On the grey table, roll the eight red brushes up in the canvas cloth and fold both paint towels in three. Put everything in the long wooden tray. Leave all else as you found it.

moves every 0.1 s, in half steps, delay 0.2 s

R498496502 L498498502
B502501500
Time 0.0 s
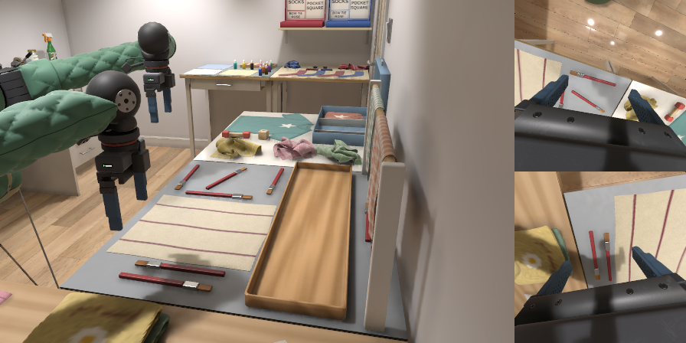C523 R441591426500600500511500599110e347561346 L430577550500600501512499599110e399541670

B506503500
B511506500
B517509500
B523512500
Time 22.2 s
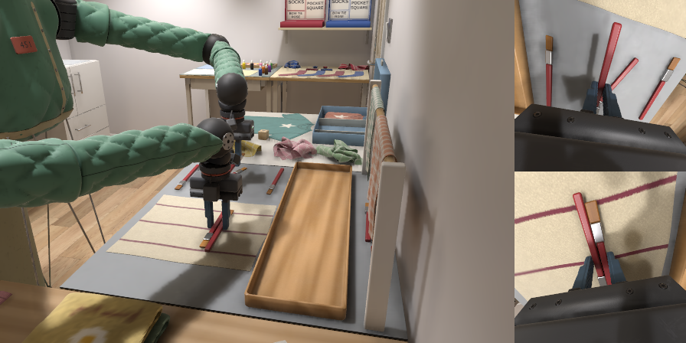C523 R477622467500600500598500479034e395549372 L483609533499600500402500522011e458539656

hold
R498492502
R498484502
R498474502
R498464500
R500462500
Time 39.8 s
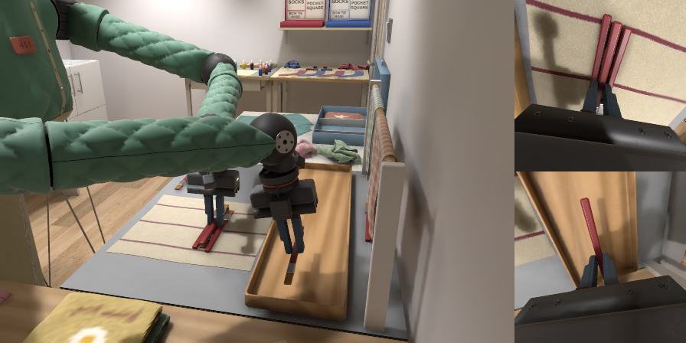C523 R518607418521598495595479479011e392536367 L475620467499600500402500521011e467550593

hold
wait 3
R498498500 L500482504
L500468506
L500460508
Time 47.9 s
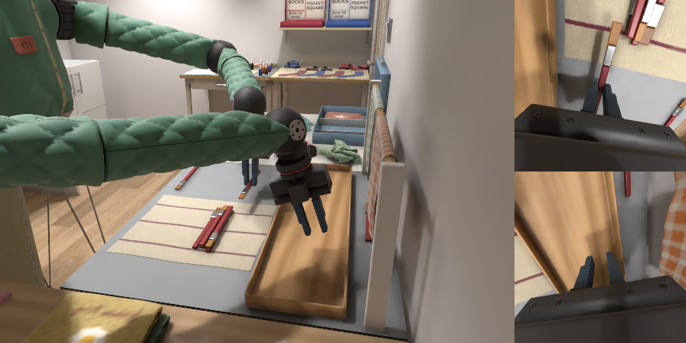C523 R531607435533594492592467479023e404540376 L493613503500600500403500524011e467543626

L442490412498498500500
L446490418
L454490428
L460492438500498500500
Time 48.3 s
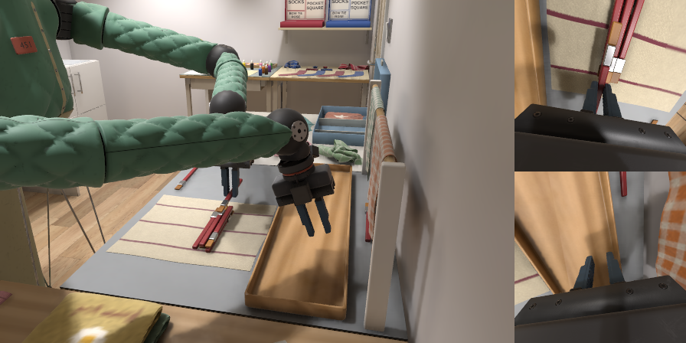C523 R532607435533594493592466479023e404540376 L481611484500600500403500522011e469545610

L468494452
L474496462
L484500474
L488504482
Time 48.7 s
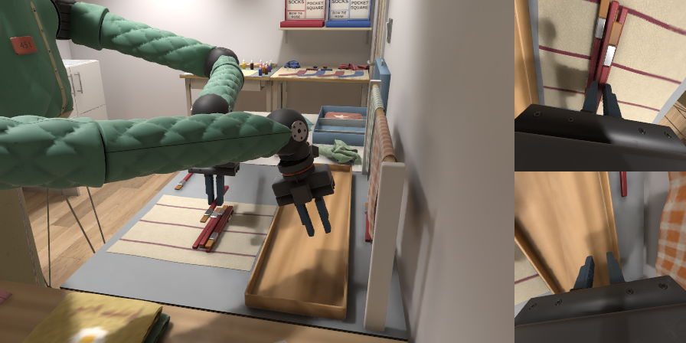C523 R532607435533594493592466479023e404540376 L474611473500600500402500521011e469546599

L490512488
L490516490
L492520492
L492520494
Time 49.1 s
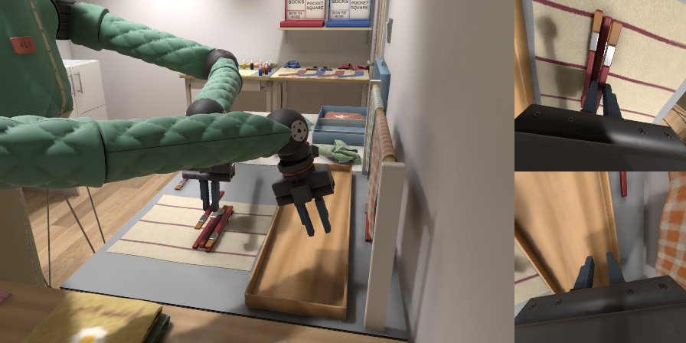C523 R532607435533594492592466479023e404540376 L472613470500600500402500521011e468547596

L494516496
L496508498
L498502500
hold
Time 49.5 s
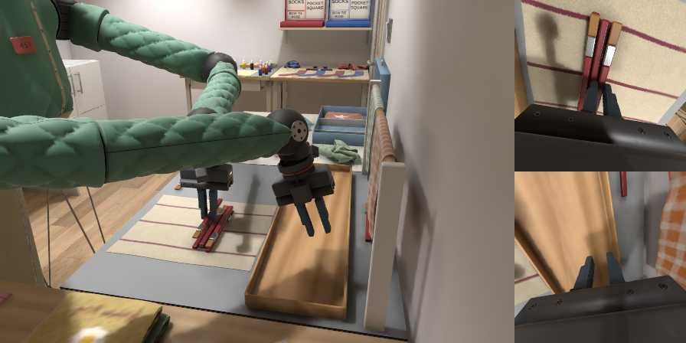C523 R532607435533594492592466479023e404540376 L472617468500600500402500521011e467549594

hold
hold
L500498500
L500500500500500500509
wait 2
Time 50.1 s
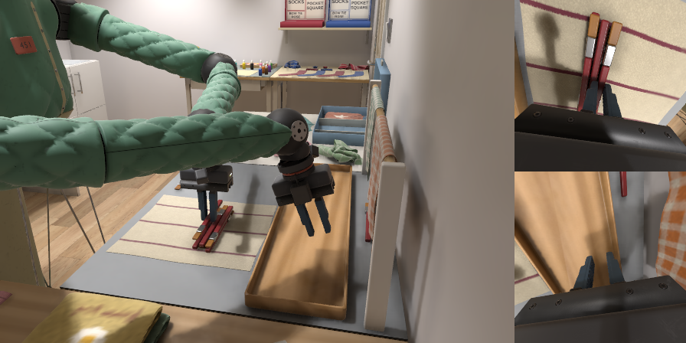C523 R532607435533594492592466479023e404540376 L472618468500600500402500521011e467550594

hold
hold
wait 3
L498482504
L496468506
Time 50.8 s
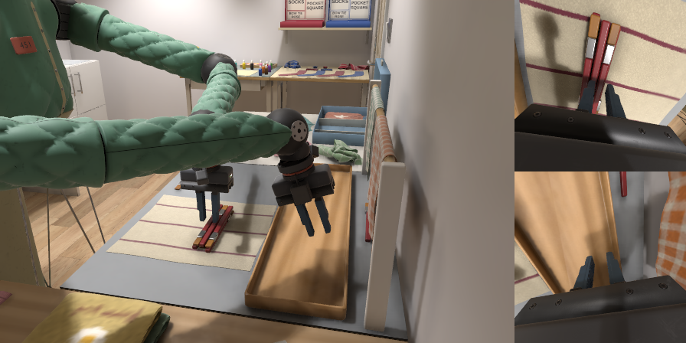C523 R532607435533594492592466479023e404540376 L472618468500600500402500521020e467550594

L496458508
R500496504 L492464512
R502496510498500498500 L490476520
R506496520498500496500 L488488532
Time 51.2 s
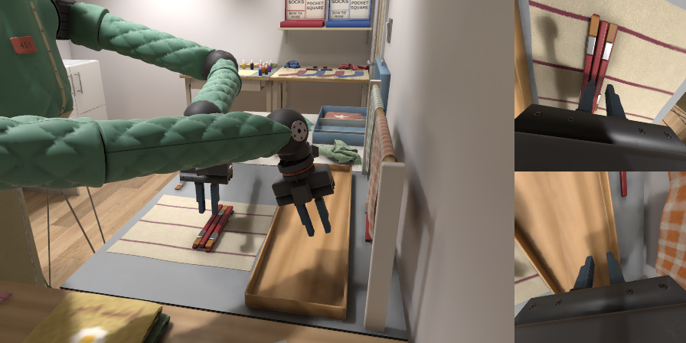C523 R532607435533594493592466479023e404540376 L471611469500600500402500521020e468547596

R512498534498500494500 L486496548
R520498548498500490500 L480498562500500500503
R526500562498502488500 L474498576
R530500570498502486500 L470498586500500500504
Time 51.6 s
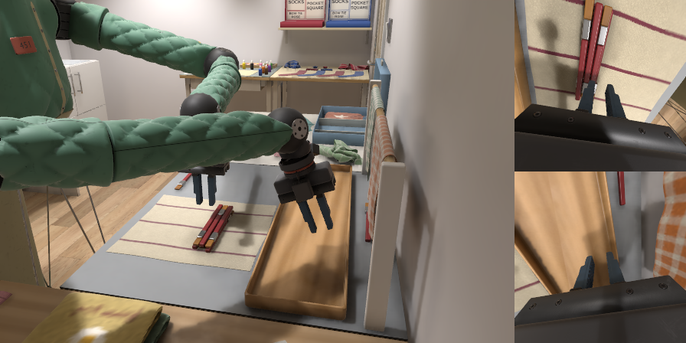C523 R535608441537592491590462480023e407541379 L468610478500600500402500521020e468546604

R534500576498502486500 L466500598
R536500576498502484500 L466500602
R538502578498502484500 L464500608
R538502574496502484500 L462500612500498502503
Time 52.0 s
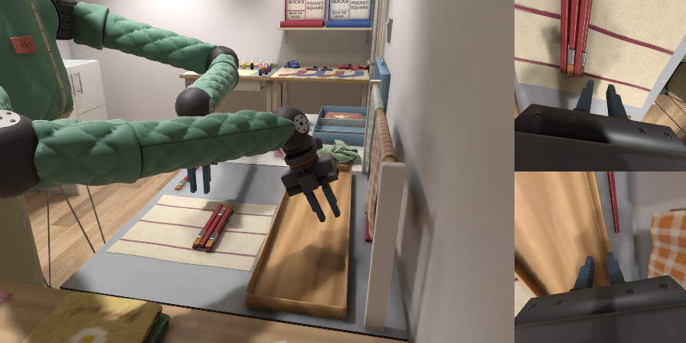C523 R543608457547588489585452479023e415545387 L461610499500600500402501521024e467546623

R538500568498500486500 L462500610
R536500560498500488500 L464500606
R532502544 L468500600
R530502532498502494500 L470502594
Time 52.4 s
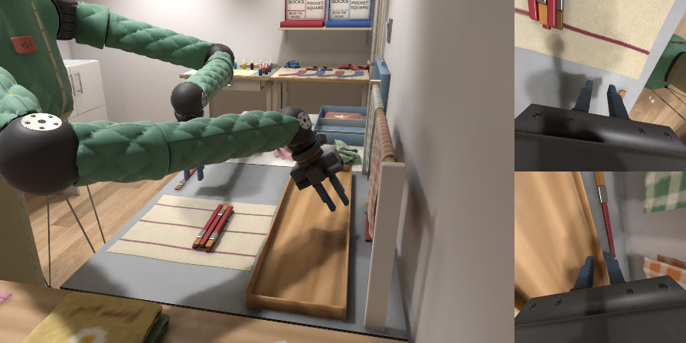C523 R551610471555583488580444479023e422549396 L454611522500600499402500521027e461546645

R530504518500502496500 L472502584502498500500
R528506510 L476502572502498500503e472490564
R530506504 L480502556
R532508502 L486502542
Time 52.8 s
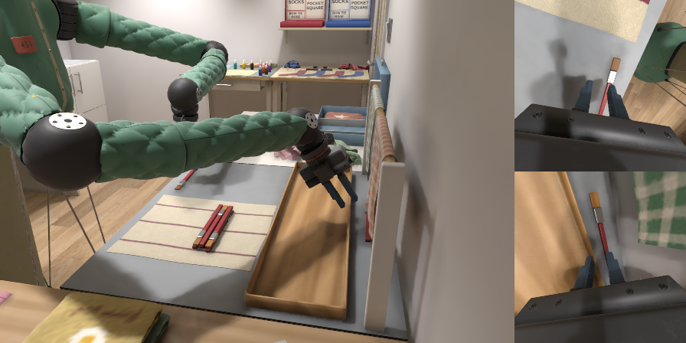C523 R556611474556582487579443479023e427550402 L450612536500600500402500520027e454545662

R532510502 L490508526
R528512500 L494514518
R522510498 L494524512
R516510498 L494530512
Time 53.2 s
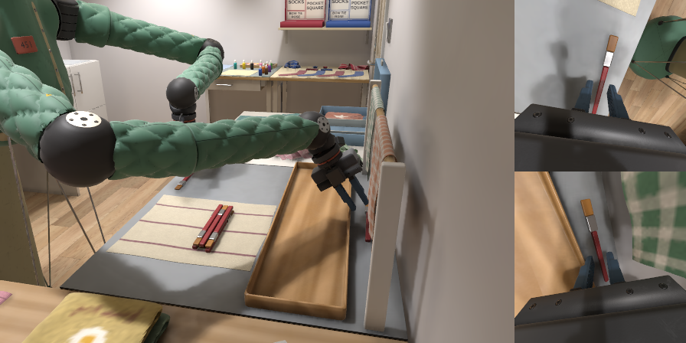C523 R564614474556582487579443479023e430551407 L448614543500600500402500520030e451544668

R508508498 L496532510
R504508498502500502500 L496530508
R502506500502500506500 L496524506500498500500
R502506500502500508500 L498516504500498500497
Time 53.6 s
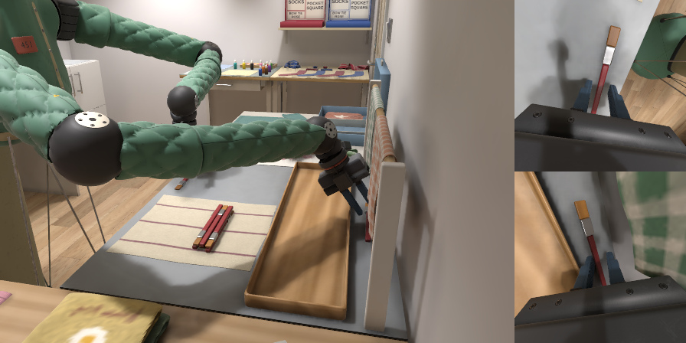C523 R566616474555582487580443478023e431552410 L447621545500600500402500520030e449548670

R502506500502500508500 L500506502
R500506500502500508500 L498500500500500500497
R500502498
R500500498500500504500
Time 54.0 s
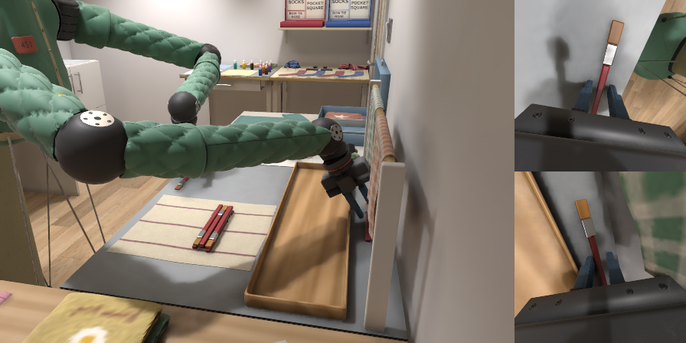C523 R567618474550586489583448478023e433552412 L447623546499600500402499519027e448549670

hold
hold
hold
L498498500
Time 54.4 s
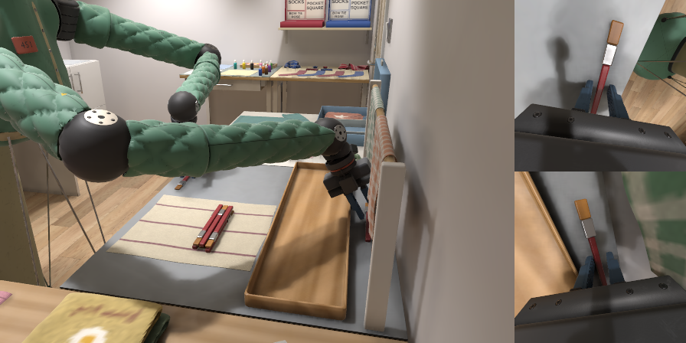C523 R567619474549587489584450478023e434551413 L447623546499600500402499519027e448549670

hold
hold
R496496498 L498498498
hold
R496496498
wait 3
R498498500502500502500
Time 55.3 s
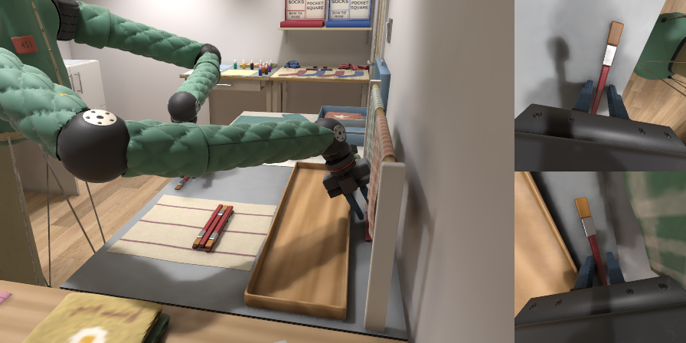C523 R567619473549587489584450478023e433551412 L447623546499600500402499519027e448549670

R498500500502500506500
R498500500502500512500
R498500500502500514500
R496502500504500518500
R494504500504500518500
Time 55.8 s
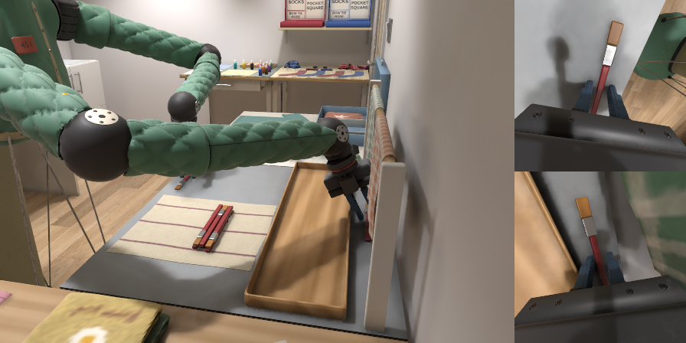C523 R567619473544589490586455477023e435551415 L447623546499600500402499519027e448549670

R496502502504500516500
R496502500504500514500
R498502500504500512500
R498500500502500510500
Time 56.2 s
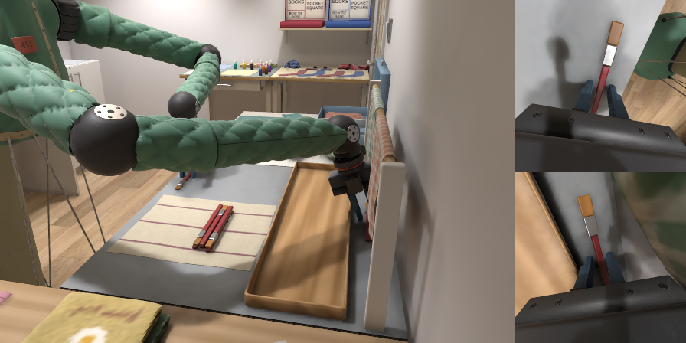C523 R567621474533594492591466476023e437550418 L447623546499600500402499519027e448549670

R498500500502500508500
R496500500502500508500
hold
R498498500500500504500
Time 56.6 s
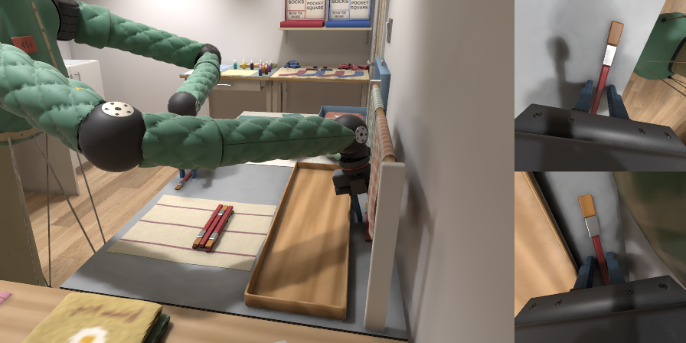C523 R566622474526596494593474475023e439550421 L447623546499600500402499519027e448549670

R498498500
L498498500500500500496
hold
R498500500
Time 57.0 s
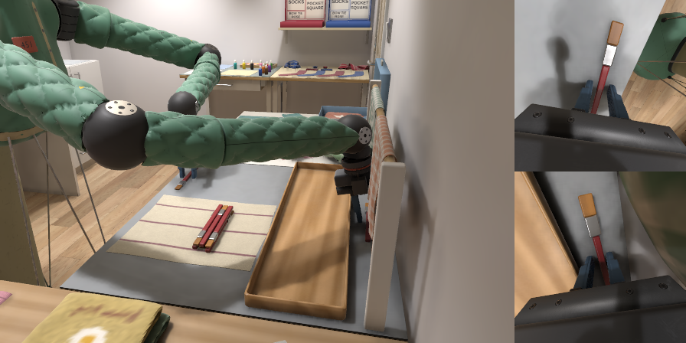C523 R566622474523597494594476475023e439550422 L447623546499600500402499519027e448549670

hold
R498500500500500500496 L498498498500500498496
hold
L498498500500500500496
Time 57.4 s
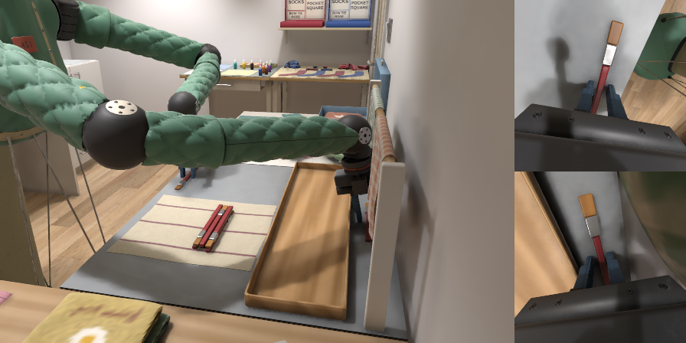C523 R566622474523597494594476475023e440550422 L447623546499600500402499519019e448549670

hold
L498496500500500500496
hold
L498498498500500500497
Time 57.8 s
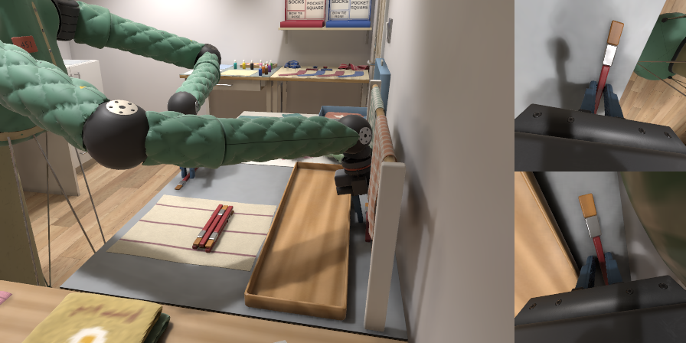C523 R566622474523597494594476475019e440550423 L447623546500600500402500519012e448549670

hold
R498500498500502498496
hold
hold
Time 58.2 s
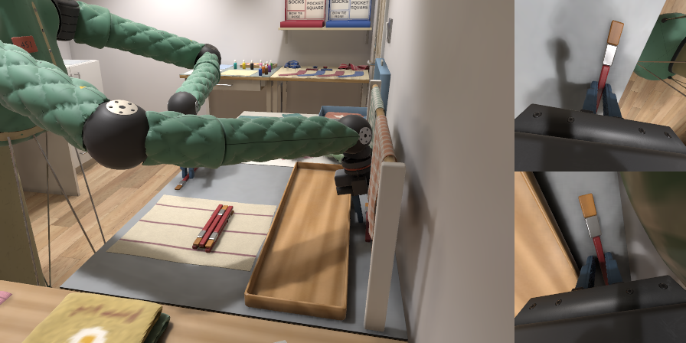C523 R566622474523597494594476475020e440550422 L447623546500600500402500519011e448549670

R496500500500500500497
hold
R498498500502500500497
hold
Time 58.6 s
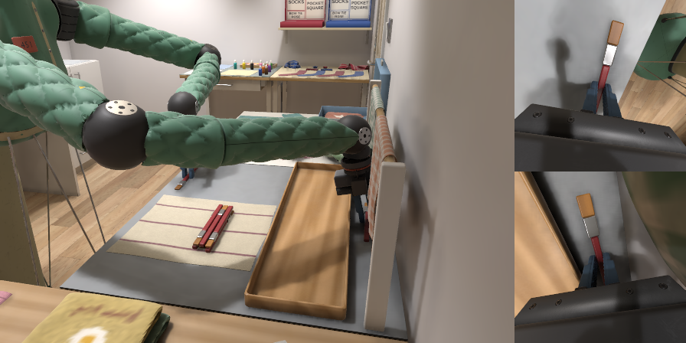C523 R566622474524597494594476475013e439550422 L447623546500600500402500519011e448549670

R498498500500500500497
R498498500500500500497
R498498500500500500497
R498498500500500500497
